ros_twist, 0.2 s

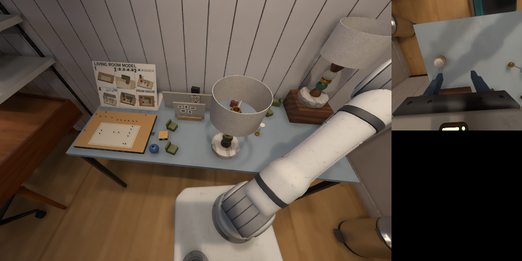R 383 -551 214, 1 0 -100, 18 98 1, 68. Base. Camera -3 146 752, 60 -3 -80, -6 -100 0

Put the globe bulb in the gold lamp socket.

twist: {linear: {x: -0.016, y: -0.202, z: -0.167}, angular: {x: 0.00, y: 0.01, z: 0.76}}
gripper: {position: 0.068}
cmd_vel: {linear: {x: 0.000, y: 0.000}, angular: {z: 0.00}}
